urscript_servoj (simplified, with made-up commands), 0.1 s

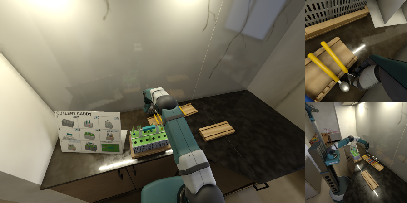R joints -12 67 57 51 -98, 705 100 43, 28 -55 -79, -23 76 -61, 1, tips 15 38 124, 24 55 126, 6 53 125. Torso joints 694. Base. Camera 22 165 820, 72 -7 -69, -10 -100 0
servoj([-0.2085, 1.1670, 1.0011, 0.8868, -1.7166])
rq_move(253)
set_thumb([0.015, 0.038, 0.124])
set_index([0.024, 0.055, 0.126])
set_middle([0.006, 0.053, 0.125])
set_torso([0.694])
set_base([0.000, 0.000, 0.0000])

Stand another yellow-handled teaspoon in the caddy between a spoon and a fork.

servoj([-0.2087, 1.1273, 1.0124, 0.9165, -1.7162])
rq_move(255)
set_thumb([0.016, 0.047, 0.120])
set_index([0.023, 0.049, 0.124])
set_middle([0.006, 0.050, 0.123])
set_base([0.000, 0.000, 0.0002])
